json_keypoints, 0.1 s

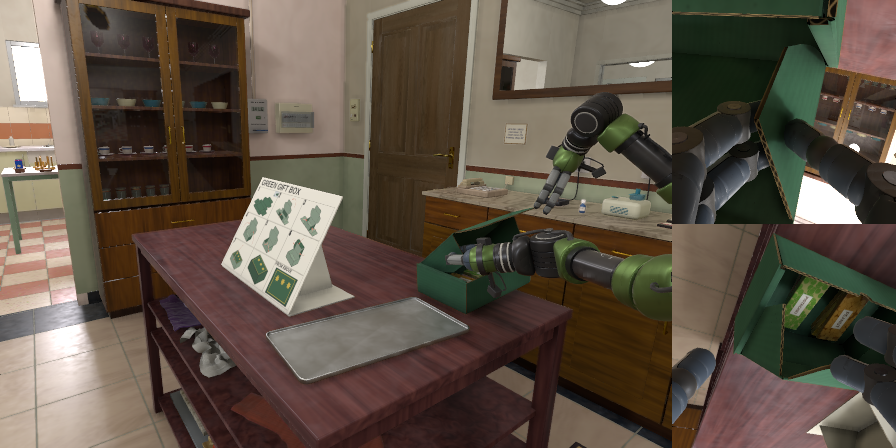R 470 -122 245, 30 18 -94, -54 84 -1, 74, tips 0 -50 146, 12 48 146, -12 35 145. L 521 114 132, 92 -29 -25, 26 96 -13, 0, tips 0 8 144, 12 -10 147, -12 -4 145. Base. Camera -118 848 431, 83 -51 -24, -53 -85 1
{"right": {"points": [434.2, -143.5, 357.7, 495.3, -161.8, 245.7, 444.5, -82.4, 244.6], "thumb": [0.0, -50.0, 145.6], "index": [11.5, 48.1, 146.4], "middle": [-11.5, 34.8, 145.3]}, "left": {"points": [410.0, 148.5, 162.5, 523.6, 123.7, 131.0, 518.3, 104.6, 133.5], "thumb": [0.0, 7.5, 144.4], "index": [11.5, -9.7, 147.4], "middle": [-11.5, -3.6, 145.4]}, "base": [0.0, 0.0, 0.000]}

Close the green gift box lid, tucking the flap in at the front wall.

{"right": {"points": [472.1, -103.5, 360.9, 519.5, -119.4, 239.8, 446.4, -44.2, 246.9], "thumb": [0.0, -49.8, 145.6], "index": [11.5, 48.4, 146.4], "middle": [-11.5, 57.7, 146.2]}, "left": {"points": [410.4, 145.8, 161.3, 523.7, 119.9, 129.7, 518.3, 100.8, 132.1], "thumb": [0.0, -17.1, 130.6], "index": [11.5, 15.2, 133.2], "middle": [-11.5, 13.7, 134.8]}}
